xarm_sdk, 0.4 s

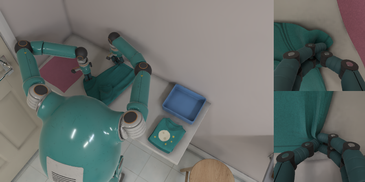R 590 38 818, 3 -3 -100, 33 94 -2, 0, tips 0 -7 145, 12 5 146, -12 4 146. L 410 170 824, -4 -4 -100, 74 67 -6, 0, tips 0 -2 141, 12 4 143, -12 5 143. Base. Camera -416 -403 2280, 49 15 -86, 30 -95 1
right.set_servo_cartesian([589.6, 37.9, 818.2, -179.1, 2.0, 160.6])
right.set_gripper_position(0)
right.move_thumb(0.0, -7.0, 145.0)
right.move_index(11.5, 5.1, 146.4)
right.move_middle(-11.5, 3.7, 146.3)
left.set_servo_cartesian([409.7, 169.8, 823.5, -176.7, 0.3, 132.2])
left.set_gripper_position(0)
left.move_thumb(0.0, -2.2, 141.5)
left.move_index(11.5, 3.6, 143.3)
left.move_middle(-11.5, 5.5, 143.1)
base.move(0.0, 0.0, 0.0)

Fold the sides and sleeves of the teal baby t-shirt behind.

right.set_servo_cartesian([589.2, 37.0, 824.0, -181.1, 2.1, 160.5])
right.set_gripper_position(3)
right.move_thumb(0.0, 23.6, 123.8)
right.move_index(11.5, -20.7, 131.8)
right.move_middle(-11.5, -21.0, 131.2)
left.set_servo_cartesian([407.4, 164.7, 842.0, -178.6, -0.6, 137.2])
left.set_gripper_position(2)
left.move_thumb(0.0, -24.4, 125.1)
left.move_index(11.5, 21.6, 131.9)
left.move_middle(-11.5, 22.7, 131.7)
